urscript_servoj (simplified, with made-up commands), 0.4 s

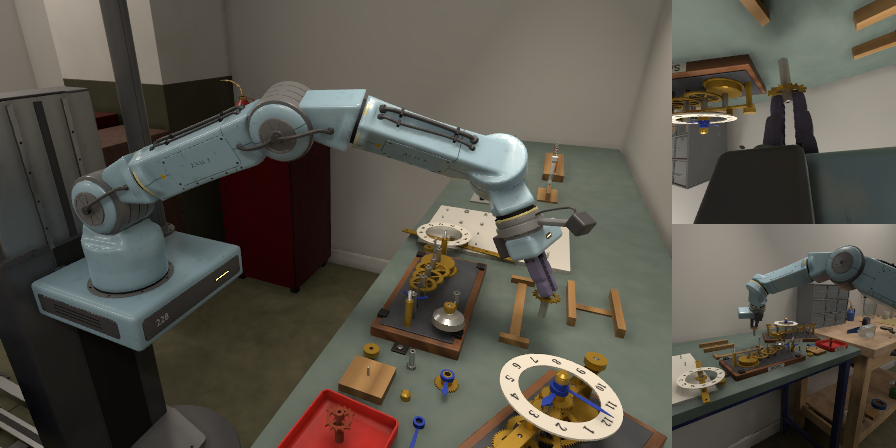R joints -5 60 17 49 -58 58 -144, 832 103 110, 50 -19 -84, 34 94 -1, 9. Torso joints 533. Base. Camera 781 -530 461, -39 83 -41, 91 42 0
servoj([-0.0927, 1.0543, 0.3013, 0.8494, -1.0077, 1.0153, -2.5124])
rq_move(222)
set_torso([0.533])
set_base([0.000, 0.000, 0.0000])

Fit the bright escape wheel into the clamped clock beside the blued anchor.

servoj([-0.2529, 0.8840, 0.0720, 1.1454, -1.0359, 1.2142, -1.8966])
rq_move(255)
